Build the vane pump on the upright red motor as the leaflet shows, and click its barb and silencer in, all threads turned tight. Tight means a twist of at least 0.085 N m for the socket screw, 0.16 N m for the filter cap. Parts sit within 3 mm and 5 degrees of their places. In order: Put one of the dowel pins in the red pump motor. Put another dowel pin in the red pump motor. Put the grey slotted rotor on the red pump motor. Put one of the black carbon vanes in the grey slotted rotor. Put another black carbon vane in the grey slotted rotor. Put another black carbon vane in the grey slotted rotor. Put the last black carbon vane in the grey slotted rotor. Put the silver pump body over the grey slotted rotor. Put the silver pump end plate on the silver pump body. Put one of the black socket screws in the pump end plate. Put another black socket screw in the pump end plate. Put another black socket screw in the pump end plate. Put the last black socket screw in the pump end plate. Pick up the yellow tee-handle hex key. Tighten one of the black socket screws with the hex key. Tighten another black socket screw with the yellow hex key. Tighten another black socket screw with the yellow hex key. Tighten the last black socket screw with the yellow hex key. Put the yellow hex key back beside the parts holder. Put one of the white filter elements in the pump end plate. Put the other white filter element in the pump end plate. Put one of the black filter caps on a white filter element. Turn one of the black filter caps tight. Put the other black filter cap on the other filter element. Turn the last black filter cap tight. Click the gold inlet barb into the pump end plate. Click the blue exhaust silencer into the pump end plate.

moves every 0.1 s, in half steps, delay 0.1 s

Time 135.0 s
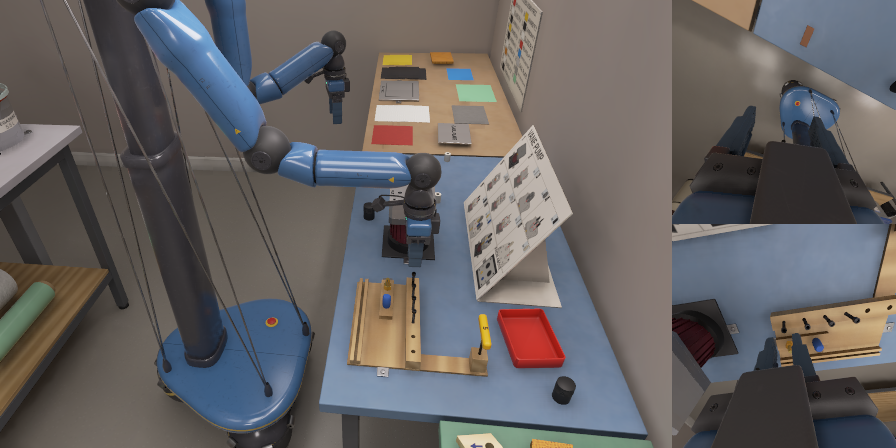C536 R537682456500600500492500400024e458615467 L491663617500600499521499402077e425627578

R502500500 L460508601502430500500
L462508597502440500500
L466508588502450502500
L474506568502466502500
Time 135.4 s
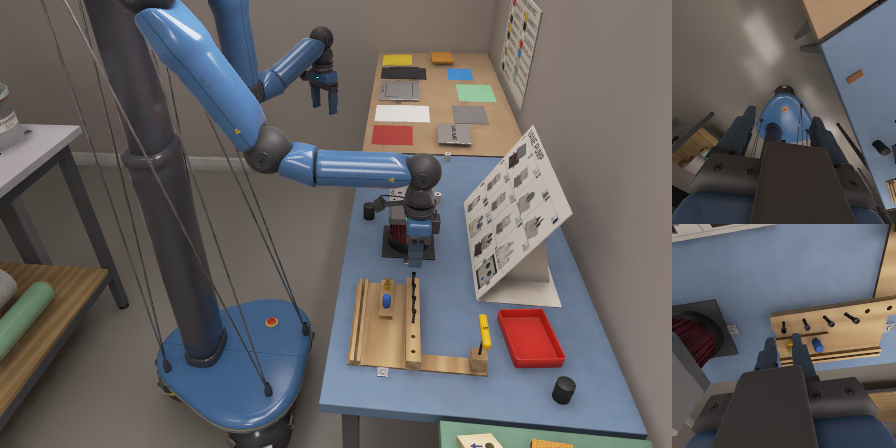C536 R537683456500600500492500400024e458615467 L482665638501600499569499427077e429627582

L482502546500480500500
L492500524
L499500506502498502500
hold
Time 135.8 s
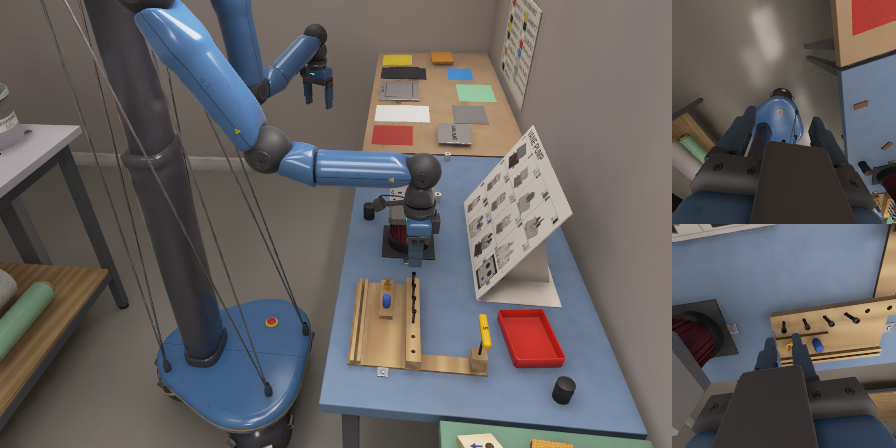C536 R537682456500600500492500400024e458615467 L478666649500600499581499441077e432627586

hold
R500510500
R500522500
R500534500
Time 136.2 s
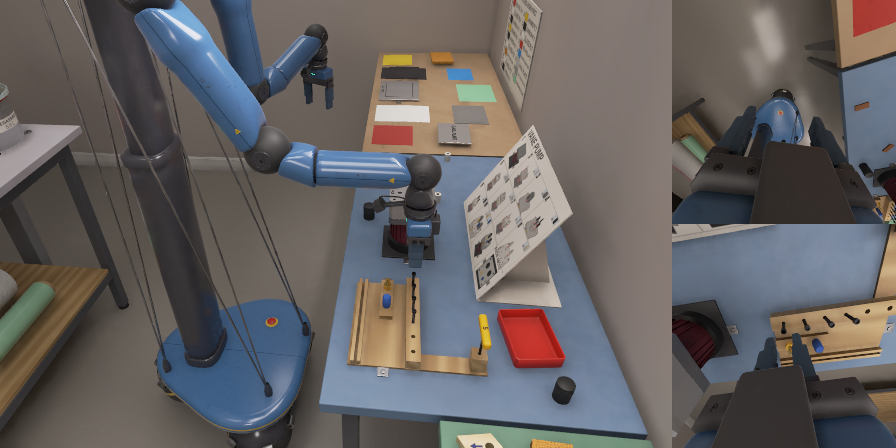C536 R537683456500600500492500400024e459615467 L478666649500600500581500441077e432627586

R500542500
R500538500
R500528500
R500514500
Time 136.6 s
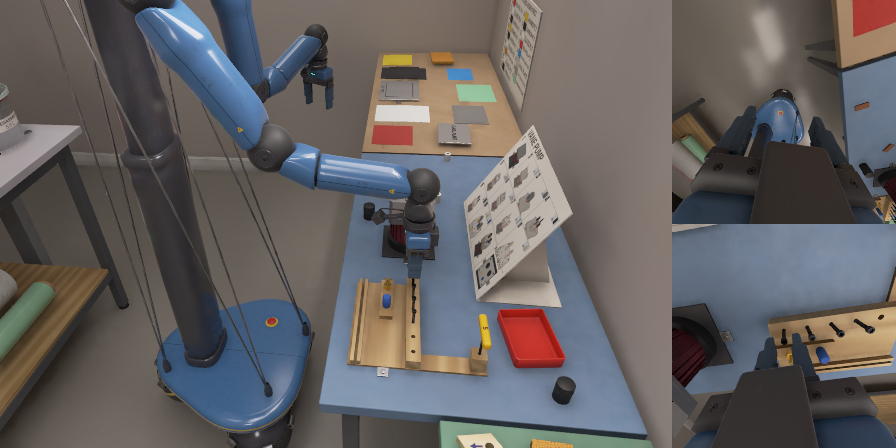C536 R537692456500600500492500400024e460614467 L478666649500600500581500441077e432627586

hold
hold
R498498500500500500476
hold
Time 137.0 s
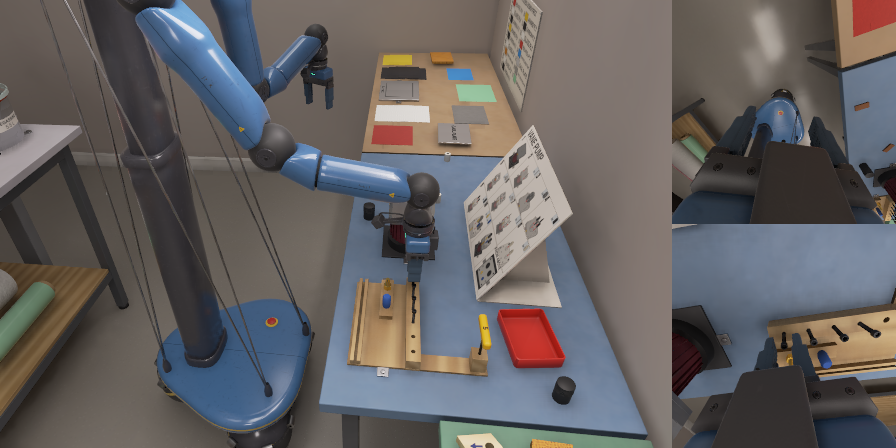C536 R537694456500600500492500400024e461613467 L478666649500600500581500441077e432627586

hold
hold
hold
hold
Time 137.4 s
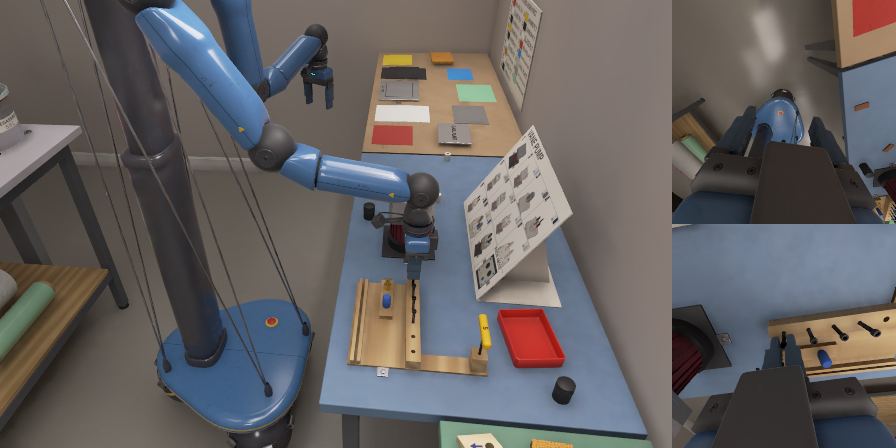C536 R537694456500600500492500400009e461614467 L478666649500600500581500441077e432627586

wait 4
R502500500
hold
hold
hold
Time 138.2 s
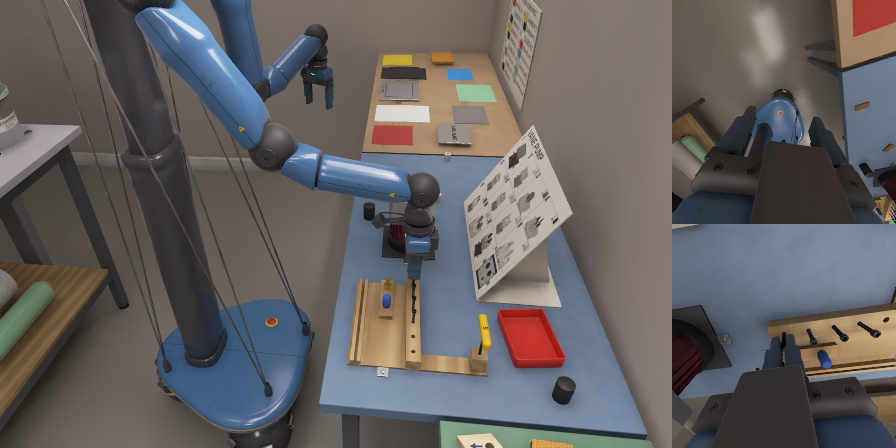C536 R537694456500600500492500400008e461613467 L478666649500600500581500441077e432627586

R500480500
R500460500
R500454502500496500500
R505456505500486500500
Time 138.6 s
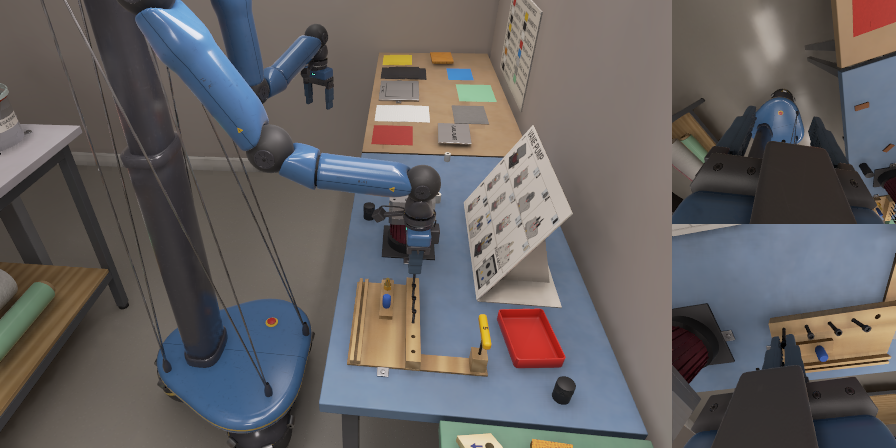C536 R538688456500600500492500400008e460614467 L478666649500600500581500441077e432627586

R518458517500460502500
R534456530500434502500
R545452544500412500500 L500500502
R549448556500398500500
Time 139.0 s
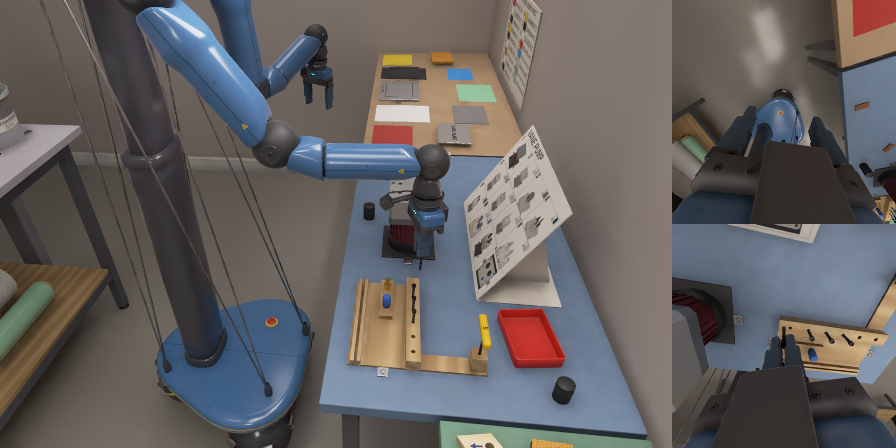C536 R543678461500600500530500405008e463612468 L478666649500600500581500441077e432627586

R551446562500394500500
R547446562502392500500
R543448565502392500500
R540448568500392500500
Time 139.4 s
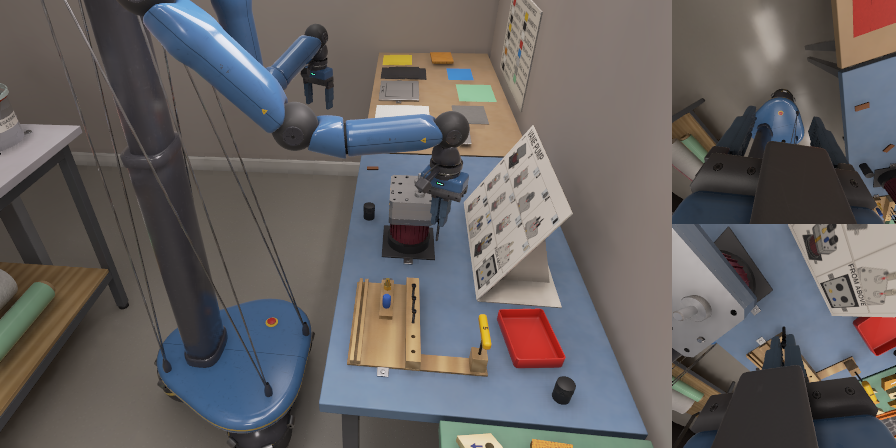C536 R554666475500600500590500457008e473605473 L478666649500600500581500441077e432627586

R534450571500392500500
R531452576500392500500
R523454579502392500500
R512456583502392500500
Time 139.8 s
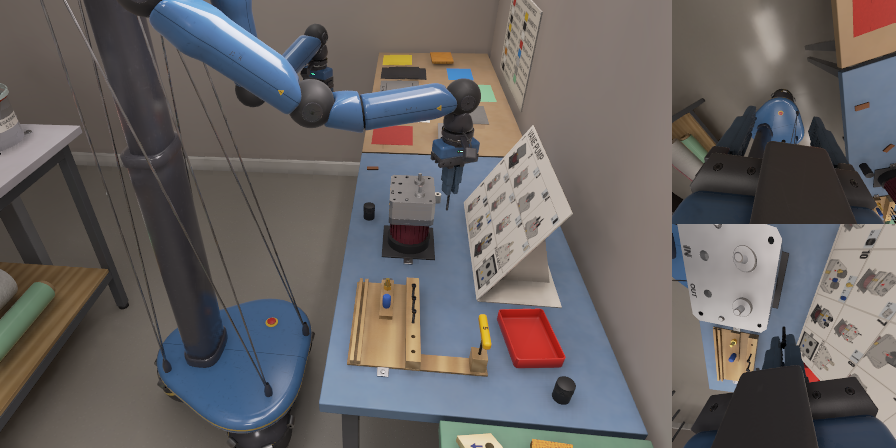C536 R561655492500600500592500538008e481596481 L478666649500600500581500441077e432627586

R498462586500392498500
R486470584500394498500
R470482577500398500500
R461494564500410502500
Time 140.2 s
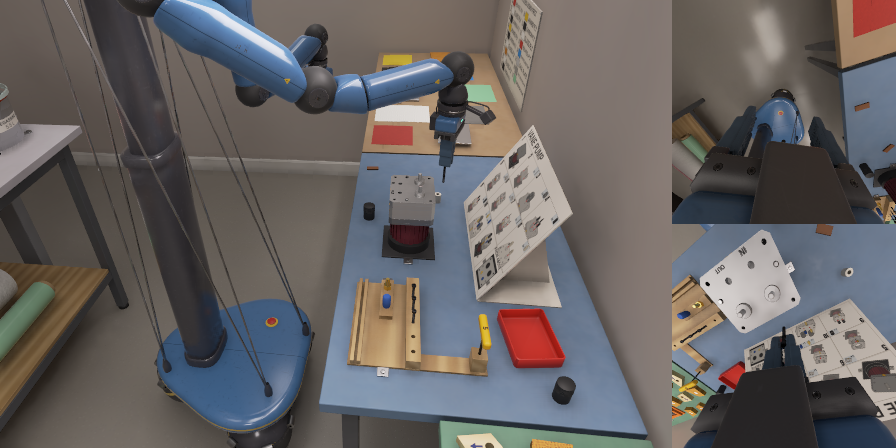C536 R560648510501600500535500594008e483593490 L478666649500600500581500441077e432627586

R469504541502436502500
R481510518502462500500
R491510506500482500500
R496506501
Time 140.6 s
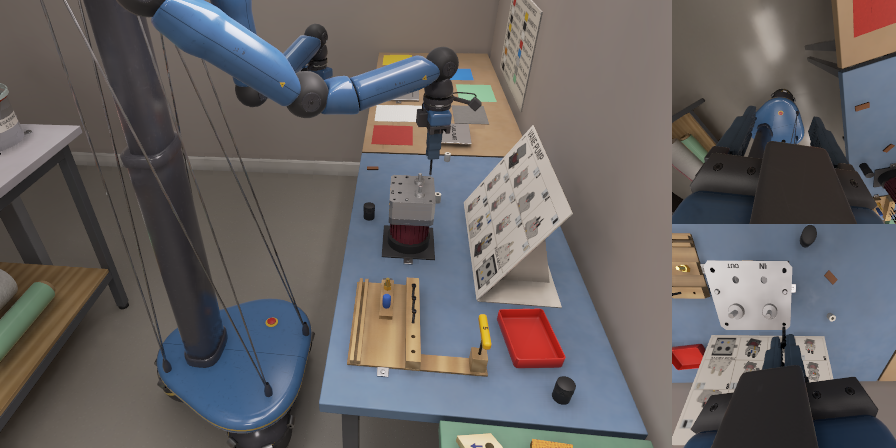C536 R554649518500600500492500600008e478597494 L478666649500600500581500441077e432627586

hold
hold
hold
R498504500
R498508500
